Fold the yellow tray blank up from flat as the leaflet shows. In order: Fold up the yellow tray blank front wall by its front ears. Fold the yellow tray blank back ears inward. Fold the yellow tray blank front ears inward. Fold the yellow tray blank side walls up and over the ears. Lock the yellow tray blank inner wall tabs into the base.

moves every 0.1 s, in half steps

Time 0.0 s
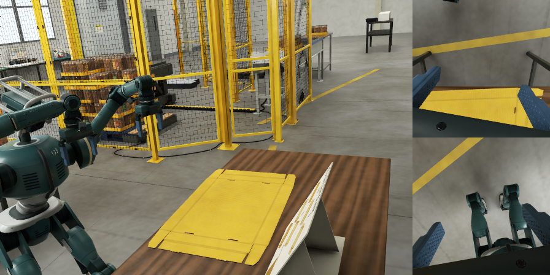C518 R372615585501600500437501422110e311574544 L430614651500600500562500579110e387580709

hold
R500496500 L500496500
R500488500e500488500 L500488500e500488500
R500476500e500474500 L500476500e500474500
R500464500e500462500 L500464500e500462500
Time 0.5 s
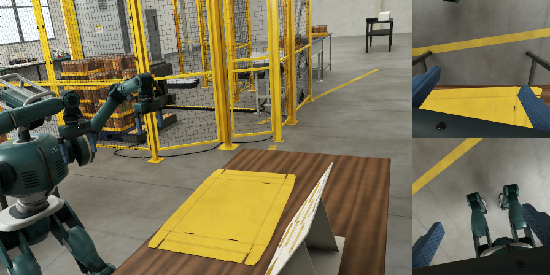C518 R372611585501600500437501422110e311571544 L430611651500600500562500579110e387578708

R500456500e500458500 L500456500e500458500
R500446500e501454502 L500446500e499452498
R500446500e501454502 L500446500e499452498
R500454500e499456502 L500452500e501454498
R500460500e500458500 L500458500e500458500
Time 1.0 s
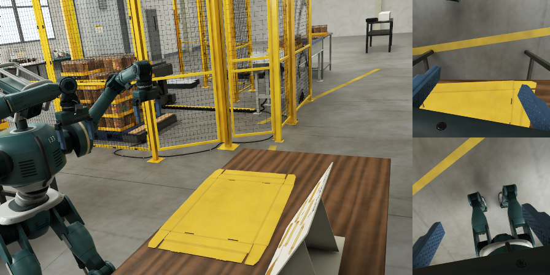C518 R372598585501600500437501422110e311560544 L430598651500600500562500579110e387566708

R500458500e500458500 L500458500e500458500
R500458500e500458500 L500460500e500458500
R500458500e500458500 L500460500e500458500
R500458500e500458500 L500458500e500458500
R500456500e500458500 L500456500e500458500
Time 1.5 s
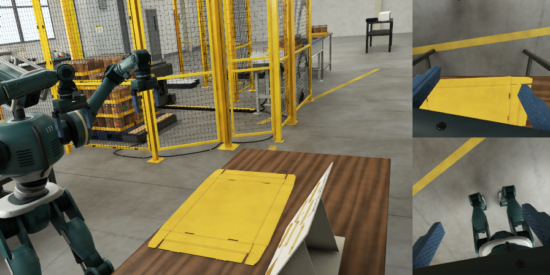C518 R372588585501600500437501422110e311548544 L430588651500600500562500579110e387555708

R500462500e500458500 L500460500e500460500
R500460500e500458500 L500460500e500460500
R500460500e500458500 L500460500e500460500
R500460500e500460500 L500460500e500460500
R500460500e500460500 L500462500e500460500
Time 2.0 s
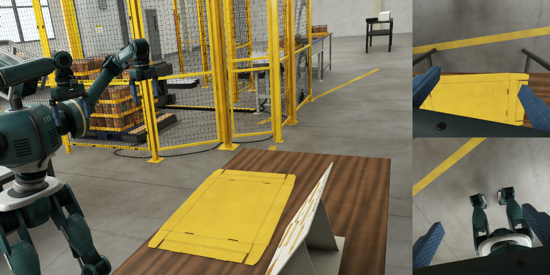C518 R372576585501600500437501422110e311538544 L430576651500600500562500579110e387544708

R500460500e500460500 L500460500e500460500
R499464502e501460498 L500462500e501460502
R499474502e501462496 L500474500e503466505
R500486500e501478496 L500488500e501480504
hold
